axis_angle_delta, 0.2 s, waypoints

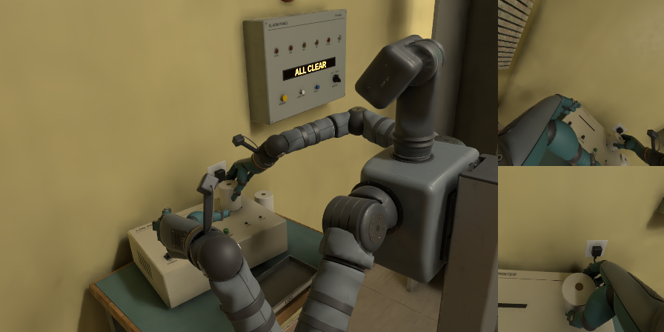R 574 41 165, 23 46 -86, 90 -44 0, 61, tips 15 12 124, 21 88 125, 4 87 125, -12 79 122, -27 80 110. L 313 348 321, 55 -79 -28, -81 -58 4, 96, tips 15 12 123, 21 -106 124, 4 -106 125, -13 -107 122, -28 -104 102. Camera -258 718 696, 68 -62 -39, -69 -72 -8

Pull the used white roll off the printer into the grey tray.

right position: 0.0 0.0 -0.1; gripper: 4.1; thumb: 0.5 5.4 -2.0; index: -0.1 -3.3 -0.5; middle: 0.1 -1.9 -0.3; ring: 0.0 0.2 0.0; little: 0.0 0.3 0.0
left position: 0.0 0.0 0.0; rotation: 0.77 -0.63 0.05 0.1
